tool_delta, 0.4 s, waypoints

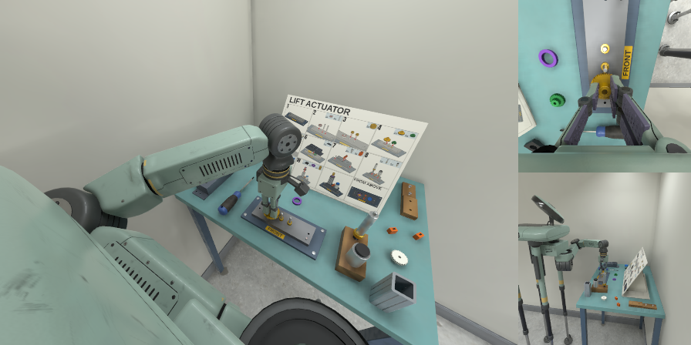R 40 427 307, 0 100 0, -54 0 -84, 18. Base. Camera 486, 0 68 73, 100 0 0

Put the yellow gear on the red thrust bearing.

R500500500501500500510 B500500500
